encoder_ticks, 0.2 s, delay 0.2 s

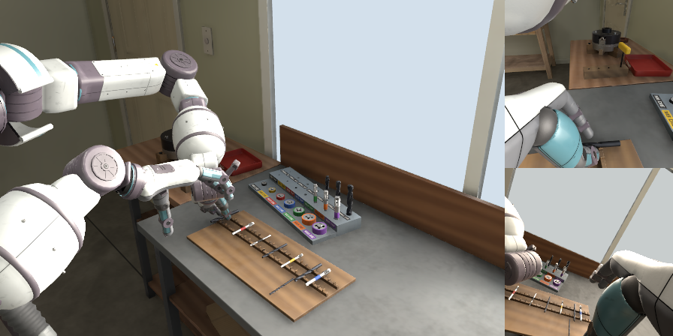R joints 93 34 -73 126 -134 53 -134, 578 162 282, 12 38 -92, 58 72 37, 119, tips 21 -14 152, 30 130 154, 6 130 154. L joints 95 73 -105 121 -113 109 45, 430 515 36, 20 45 -87, 94 -32 5, 6, tips 21 -39 153, 24 -76 155, 9 -55 92. Torso joints 475. Base. Camera 1068 -556 790, -40 81 -44, 91 42 -5
3104,2430,1214,3483,527,2647,523,119,21,-14,152,30,130,154,6,130,154,3134,2879,858,3422,765,3292,2561,6,21,-39,153,24,-76,155,9,-55,92,475,0,0,2048

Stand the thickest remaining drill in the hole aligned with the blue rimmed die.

3103,2430,1214,3482,527,2647,522,119,21,-14,152,30,130,154,6,130,155,3126,2876,856,3419,755,3282,2566,6,21,-39,153,23,-76,155,9,-55,92,475,0,0,2048
